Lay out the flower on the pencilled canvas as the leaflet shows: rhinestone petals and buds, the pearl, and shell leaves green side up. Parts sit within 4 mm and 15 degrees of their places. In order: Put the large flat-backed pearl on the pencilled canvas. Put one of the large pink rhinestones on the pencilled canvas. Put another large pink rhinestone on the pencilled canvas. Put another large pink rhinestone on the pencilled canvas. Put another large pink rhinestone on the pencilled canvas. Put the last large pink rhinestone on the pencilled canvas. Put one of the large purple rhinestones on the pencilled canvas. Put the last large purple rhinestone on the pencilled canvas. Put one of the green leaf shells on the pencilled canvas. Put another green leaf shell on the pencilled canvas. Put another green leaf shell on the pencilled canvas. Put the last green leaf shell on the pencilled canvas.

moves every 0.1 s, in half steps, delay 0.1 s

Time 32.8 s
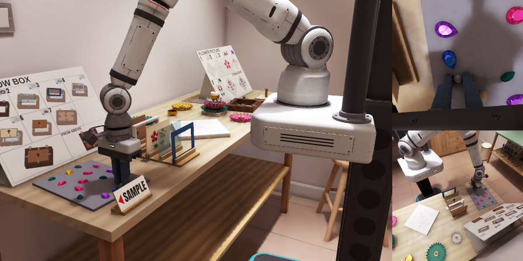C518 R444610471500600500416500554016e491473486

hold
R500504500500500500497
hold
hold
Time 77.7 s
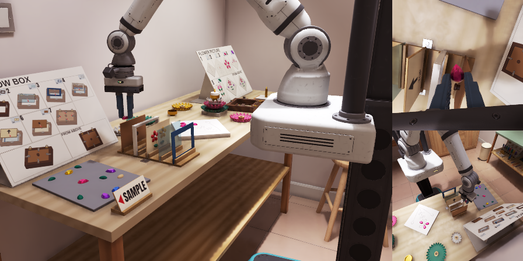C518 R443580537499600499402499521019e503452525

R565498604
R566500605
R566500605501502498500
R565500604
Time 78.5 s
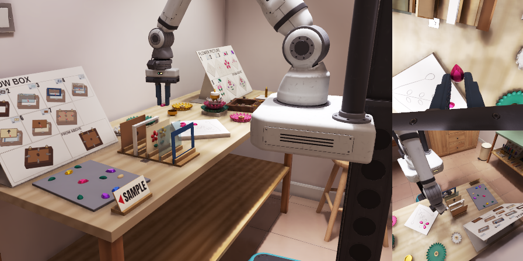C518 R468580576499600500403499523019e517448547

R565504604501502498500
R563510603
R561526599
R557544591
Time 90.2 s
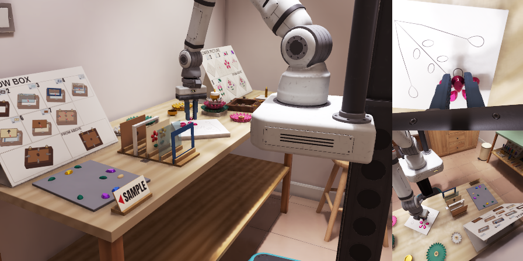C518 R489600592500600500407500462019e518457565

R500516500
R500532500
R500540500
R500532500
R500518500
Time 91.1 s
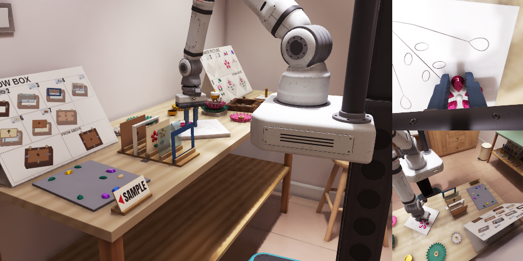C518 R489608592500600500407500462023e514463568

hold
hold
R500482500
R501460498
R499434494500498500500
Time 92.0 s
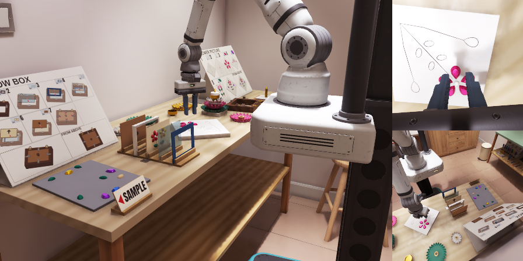C518 R487587586500600500408500460023e522448556

R467448408498492499500
R463472397498494499500
R461488393500494500500
R460496390500494500500
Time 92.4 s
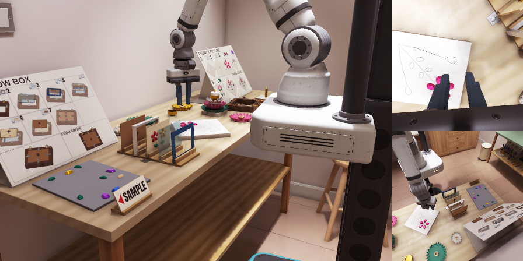C518 R479580567500600501410500456023e522442543

R460500390500494500500
R461500393497494500500
R459500392497492500500
R460500390
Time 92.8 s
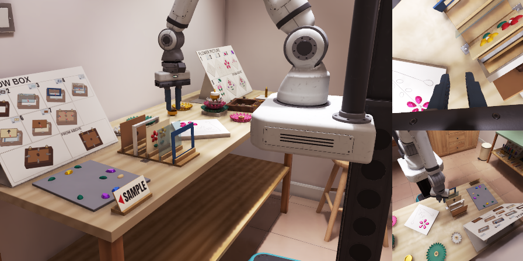C518 R471580545500600500413500451023e518442531

R460502390500494500500
R459502392500494500500
R459502392499492502500
R459500392499492502500
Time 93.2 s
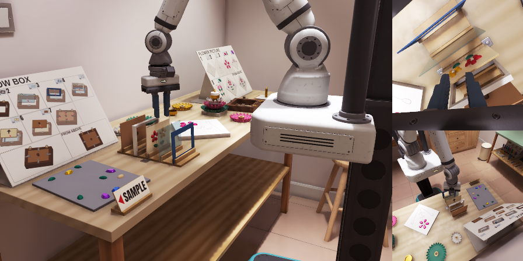C518 R463580523500600501415500448023e513443519

R462500391497494500500
R460500390498494499500
R459500392500494500500
R459500392499494502500
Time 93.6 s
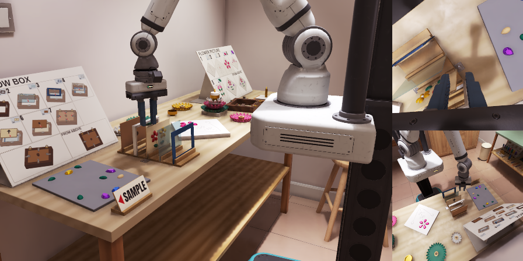C518 R455580501500600501417501444023e509447507

R462500391499494502500
R459500392497494500500
R459502392498492499500
R461508393
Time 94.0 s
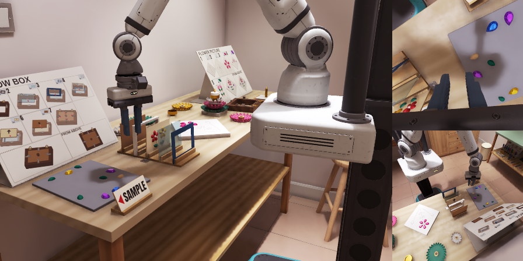C518 R447580480500600500420500440023e506452496

R462516394499494502500
R465536401499494502500
R468556413499492502500
R477576435500492500500
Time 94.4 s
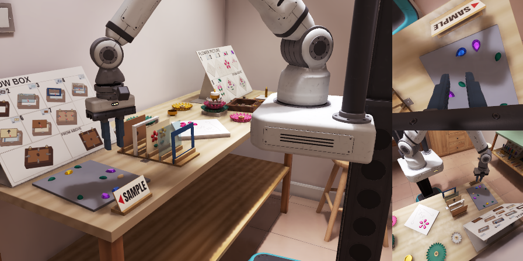C518 R440587460500600500423500437023e500462484

R484582458500494500500
R493572480499496502500
R498552493499496502500
R500528500
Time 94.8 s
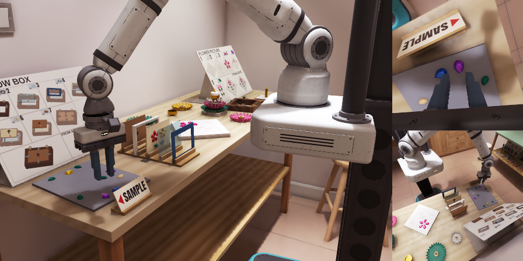C518 R437600454500600500425500434023e494473479

hold
hold
hold
hold
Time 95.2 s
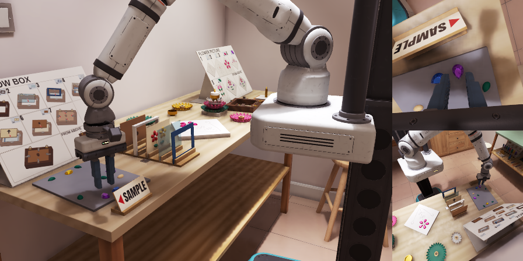C518 R437602454500600500425500433023e494474479

R501518498
R501534498
R501542498500498500500
R501532498
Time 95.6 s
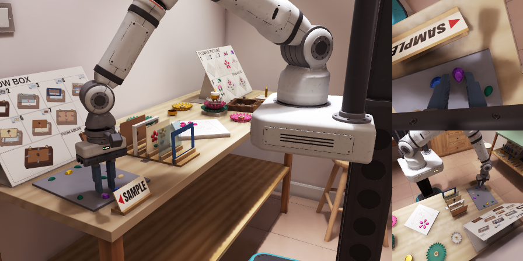C518 R437607454500600500426500433023e492477478

R503520500
R500510500
hold
R500502500500500500497
hold
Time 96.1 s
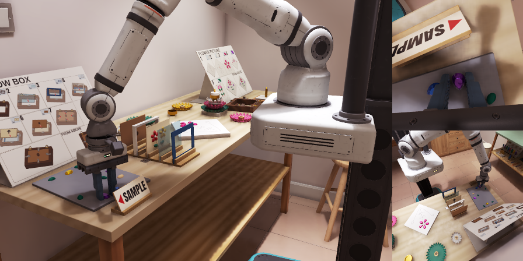C518 R438610454500600500426500433023e491479477

hold
hold
R500502500500500500497
hold
R500502500500500500497
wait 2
R500486500
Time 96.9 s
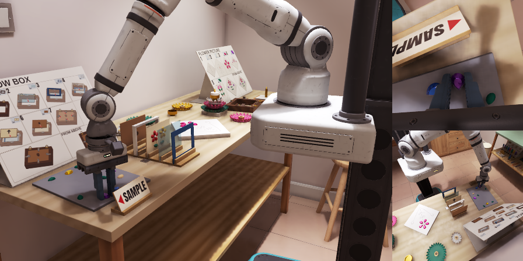C518 R438610454500600500426500433019e491479477

R499466502500502500500
R500438503500510500500
R506422509500520500500
R509410522500530500500
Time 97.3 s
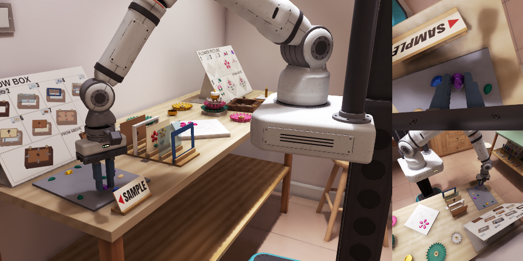C518 R438598455499600500420499440019e495472479

R512408537500538500500
R521418556501542498500
R527432570501542498500
R533454585501542498500
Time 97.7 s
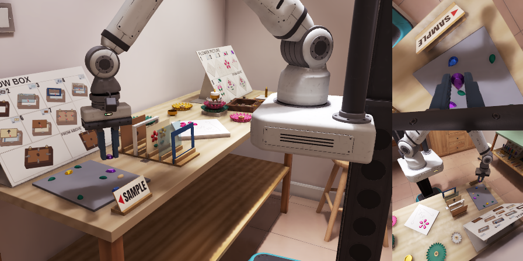C518 R442584464500600500408500461019e502458487

R533472595500542500500
R537490600500542500500
R535496599500542500500
R538500599501542498500
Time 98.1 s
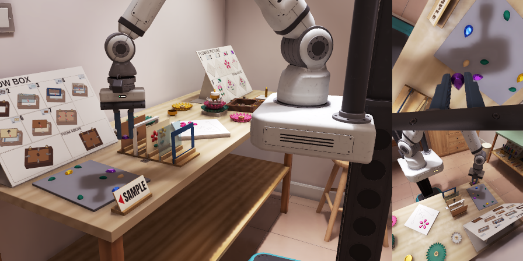C518 R450580486499600500400499493019e507450498

R537498600501542498500
R537500600501542498500
R537500600500542500500
R538500599500540500500
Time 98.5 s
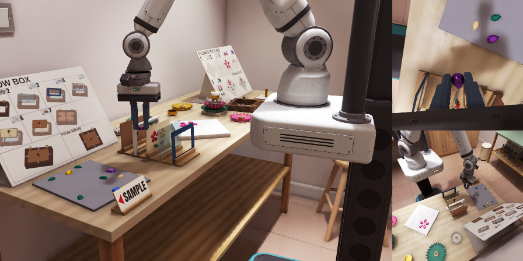C518 R456580504500600500402500519019e510446509

R538498599501540498500
R538498599501542498500
R535500599503542500500
R537500600502542501500
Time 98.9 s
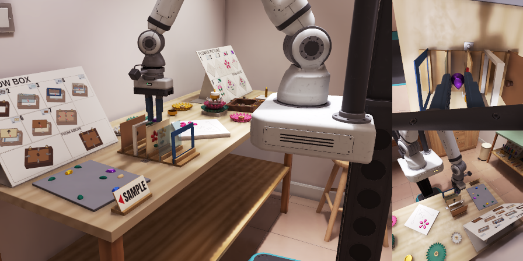C518 R465580526500600500413500549019e514443519

R537500600500542500500
R537498600500542500500
R537500600501540498500
R537500598501540498500
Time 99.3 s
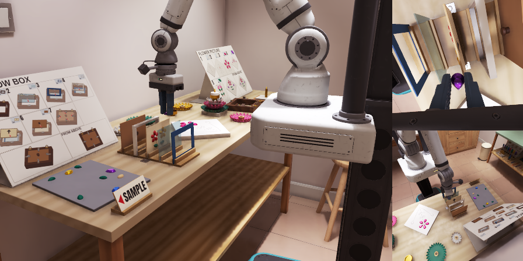C518 R473580546500600499430500572019e518442530

R538502599501542498500
R538506599503542500500
R537516598503542500500
R534534591501542498500
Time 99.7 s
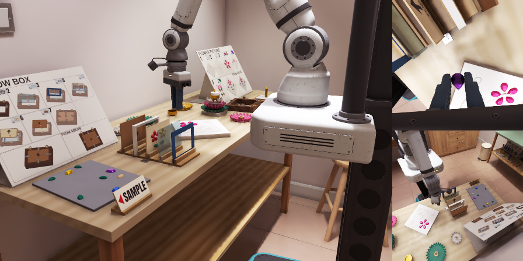C518 R479581563500600500451500587019e521443541

R529550582500542500500
R521566561500542500500
R514572541503540500500
R509564522503534500500
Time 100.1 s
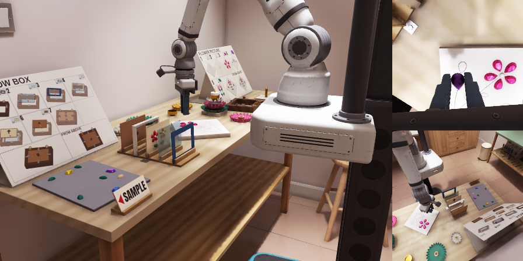C518 R484593576500600500478500598019e516451554

R503548510503528500500
R502526501500516500500
hold
hold
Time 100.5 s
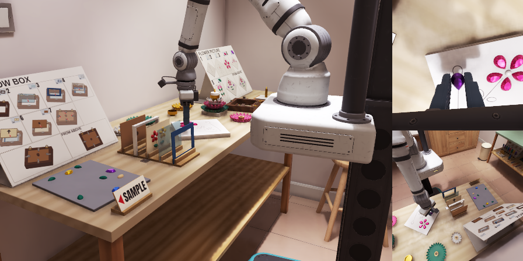C518 R485600577500600500490500600019e513456557

hold
hold
R500516500
R500534500
R500540500
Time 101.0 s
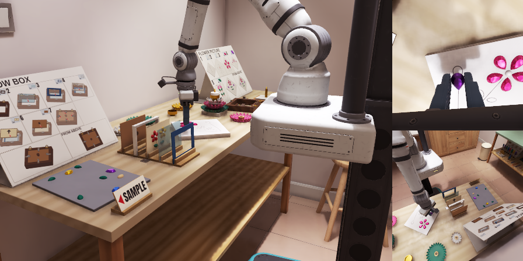C518 R485602577500600500490500600019e511458558

R500530500
R500518500
R500510500500500500504
hold
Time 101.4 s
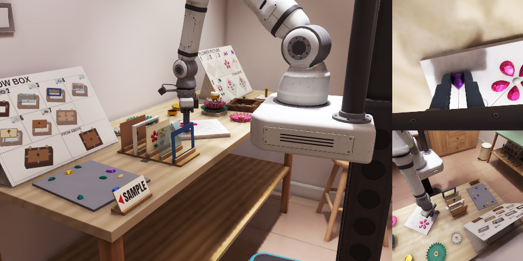C518 R484608577500600500490500600019e509461560

hold
hold
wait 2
R500482500
R500462500
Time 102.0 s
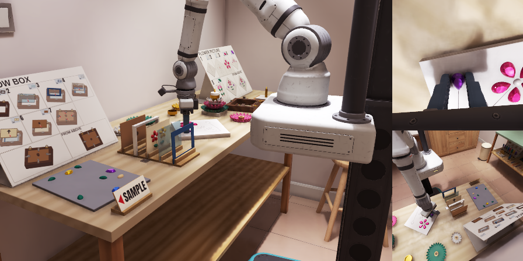C518 R484606577500600500490500600023e509461559

R496434495
R494418488500502500500
R483408472
R473412452
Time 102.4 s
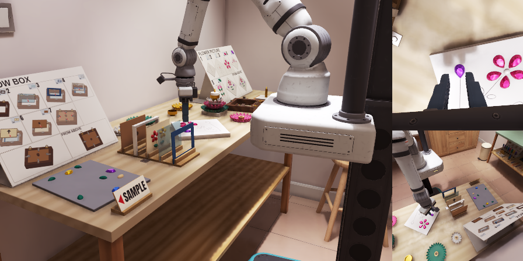C518 R483592575500600500491500600023e517450552

R459428432
R450448417500502500500
R444470408
R442486404
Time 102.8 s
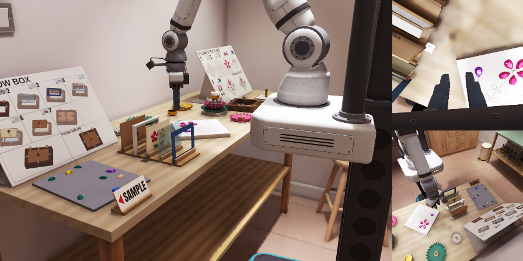C518 R474580560500600501492499600023e518443539

R441496403
R442500401
R442500401500502500500
R442502401
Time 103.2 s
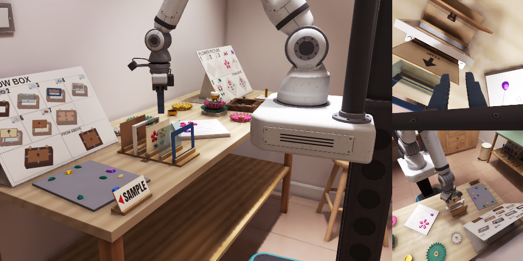C518 R462580540500600501493499600023e513445528

R441502403497502500500
R441500403
R442500401
R442500401500502500500
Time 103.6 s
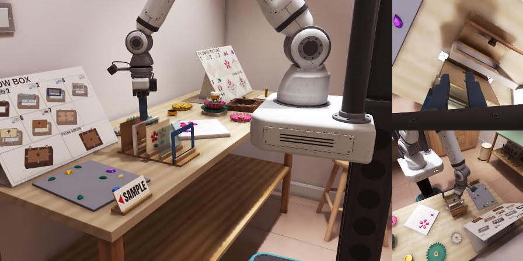C518 R448580518500600500494500600023e507448517

R443508402
R444518405
R447538410499502502500
R455558421
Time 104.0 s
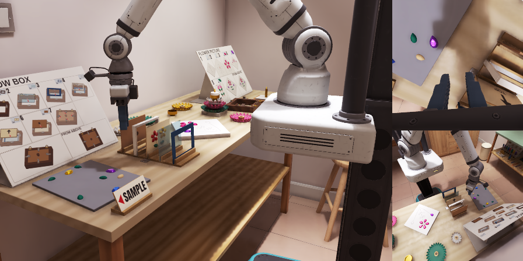C518 R439584502501600501495499600023e500456507

R466574442
R478580463
R488570483
R495554494499502502500
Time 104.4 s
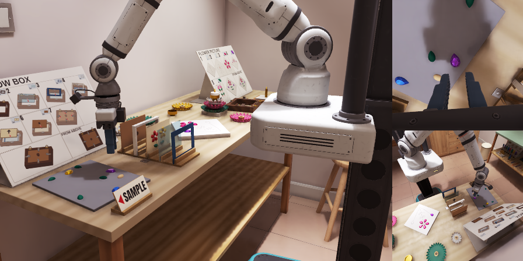C518 R433600493501600500495500600023e491468501

R500528500
R500510500
hold
hold
R500518500500496500500
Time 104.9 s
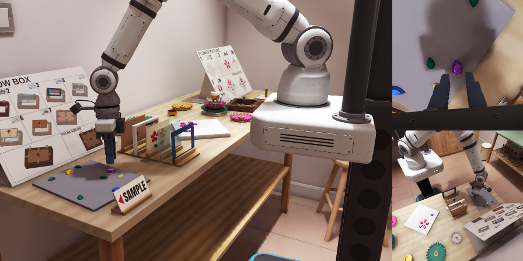C518 R433602492500600500496500600023e489470501

R500534500500492500500
R500540500
R500532500500496500500
R503520500
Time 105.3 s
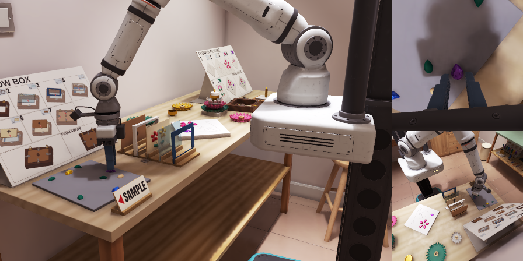C518 R433608492500600500493500600023e486475501

R503512500
R500504500
hold
hold
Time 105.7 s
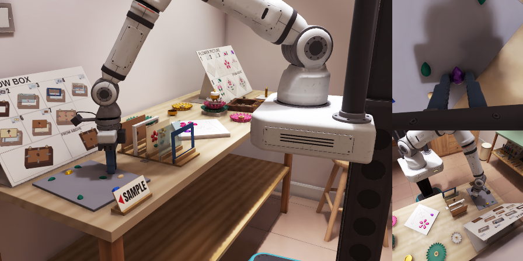C518 R433610492500600500492500600023e486476500

R500502500500500500497
hold
hold
R500502500500500500497
hold
R500502500500500500497
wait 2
R500484500
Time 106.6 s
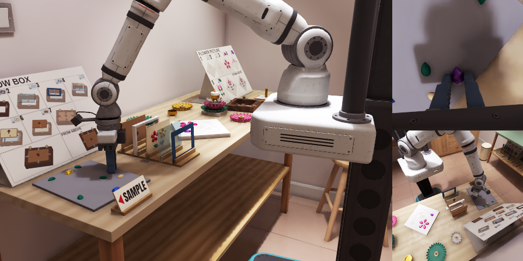C518 R433610492500600500492500600019e486476500

R500462500500498500500
R502432504500492500500
R507414510500482500500
R514402525500472500500
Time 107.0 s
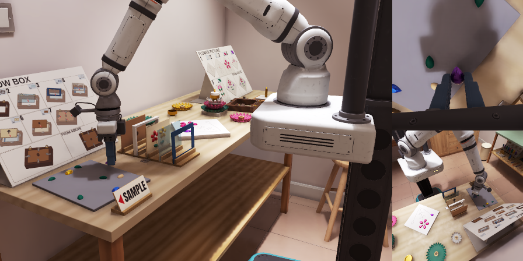C518 R434596494500600500484500599019e491467502

R526402542500466500500
R537418563500464500500
R550438580500464500500
R556464592501462498500
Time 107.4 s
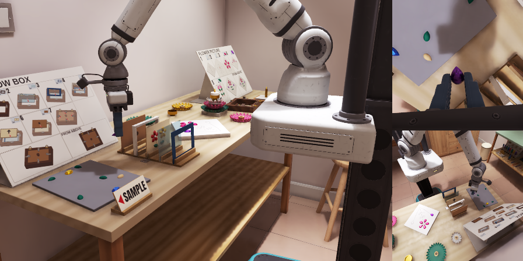C518 R440582505499600500463500593019e502454509

R559482597501462498500
R561494601501462498500
R561498601500464500500
R561500601500464500500
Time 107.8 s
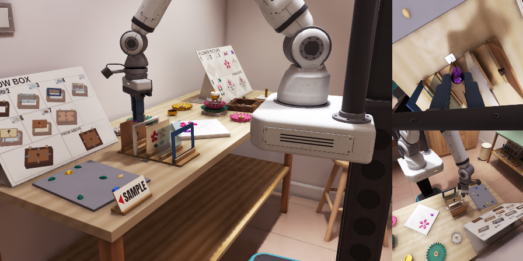C518 R453580524500600500440500580019e509447520

R561500601500462500500
R561500601501462498500
R561500601501462498500
R560500600501462498500
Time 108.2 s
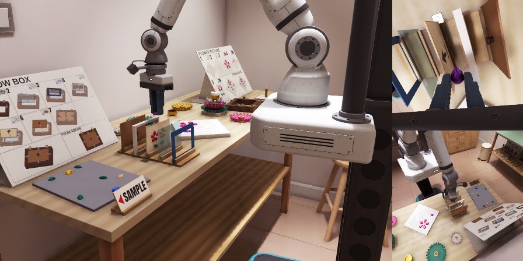C518 R467580547500600500420500560019e514444531

R560500600500462500500
R561500601502462501500
R561500601502462501500
R561498601503462500500
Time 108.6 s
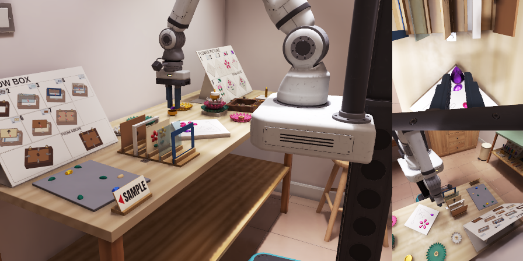C518 R479580567499600500407499537019e521443542

R561498601501462498500
R561500601501462498500
R560502600500464500500
R560504600500464500500
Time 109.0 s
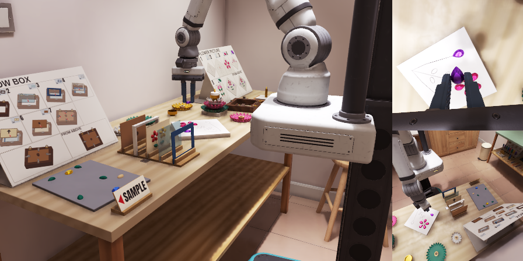C518 R491580587500600499401500512019e528443553

R560510600500462500500
R558528596503462500500
R551548589503462500500
R539566567501462498500
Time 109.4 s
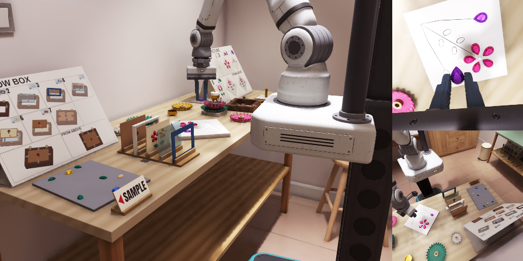C518 R503587605500600500401500486019e532448565

R528576546500462500500
R515570524502468501500
R507554510502476501500
R500528503503486500500
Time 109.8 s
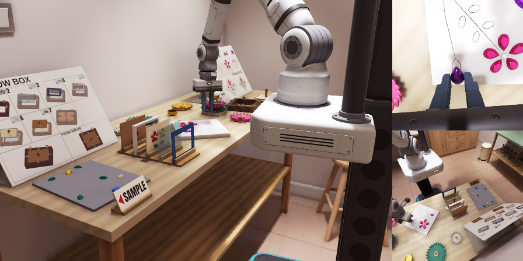C518 R506599610500600500406500466019e530457576

hold
hold
hold
R500500500
R500510500
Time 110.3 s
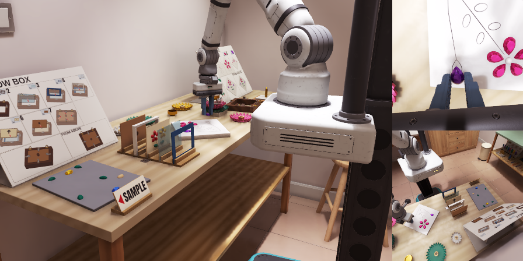C518 R505600610500600500406500465019e529458576

R501526498
R501536498
R503536500
R502524501
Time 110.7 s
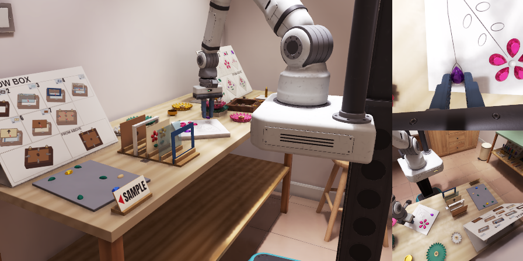C518 R505605610500600500406500465019e527462579

R501514498
R500506500500500500504
hold
hold
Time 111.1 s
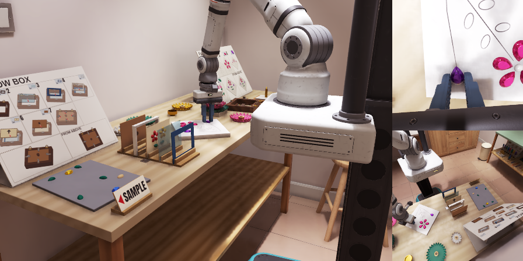C518 R506608610500600500406500465020e526464580

hold
hold
hold
R500482500
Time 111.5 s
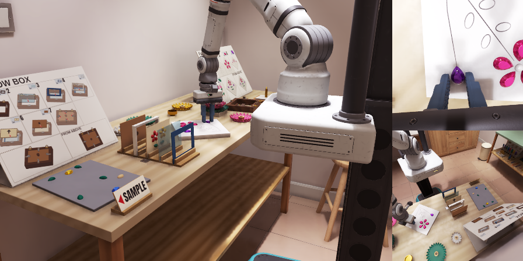C518 R506608610500600500406500465023e526464580

R500460497500500500493
R496432495
R494416485
R481406468
